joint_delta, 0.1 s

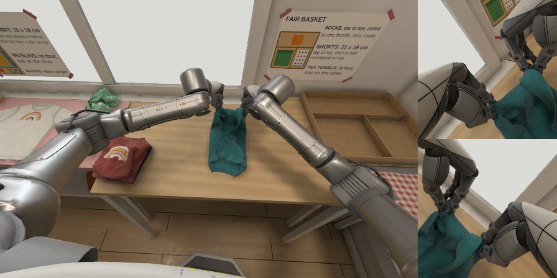R joints 43 24 -42 95 25 -69 39, 730 -53 960, 9 12 -99, 94 31 12, 0, tips 17 39 134, 26 54 136, 8 56 137, -11 52 132. L joints 51 35 -58 96 29 -60 56, 735 62 960, 10 -12 -99, -95 28 -13, 0, tips 17 -39 134, 26 -54 136, 5 -54 136, -12 -51 131. Torso joints 802. Base. Head 9 52. Camera 132 12 1494, 61 9 -79, 15 -99 0

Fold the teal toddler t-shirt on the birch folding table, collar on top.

R472513504569480480515499t506544476i492475486m497483490r500499500 L480518501571461469540500t506455475i492526486m500514491r500500500 B500500500
